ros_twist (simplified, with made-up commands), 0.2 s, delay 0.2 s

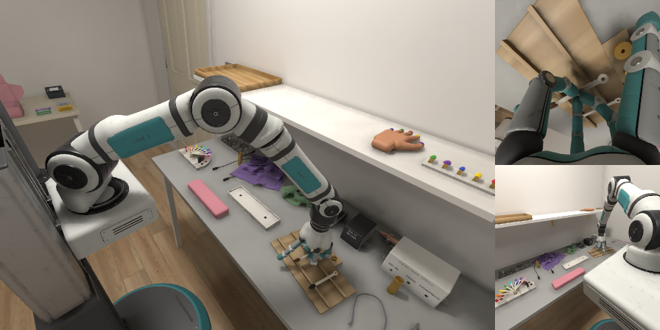R 529 -409 44, 0 0 -100, -27 -96 0, 6, tips 0 -11 133, 108 -35 134, 7 8 133, -7 9 133, -103 -34 138. Base. Camera 17 -599 745, 58 59 -57, 73 -68 4

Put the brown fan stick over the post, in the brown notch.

twist: {linear: {x: 0.010, y: 0.129, z: 0.114}, angular: {x: -0.15, y: -0.17, z: 0.27}}
gripper: {position: 0.000}
thumb: {thumb_x: 0.000, thumb_y: 0.000, thumb_z: 0.000}
index: {index_x: 0.000, index_y: 0.000, index_z: 0.000}
middle: {middle_x: 0.000, middle_y: 0.000, middle_z: 0.000}
ring: {ring_x: 0.000, ring_y: 0.000, ring_z: 0.000}
little: {little_x: 0.000, little_y: 0.000, little_z: 0.000}
cmd_vel: {linear: {x: 0.000, y: 0.000}, angular: {z: 0.00}}
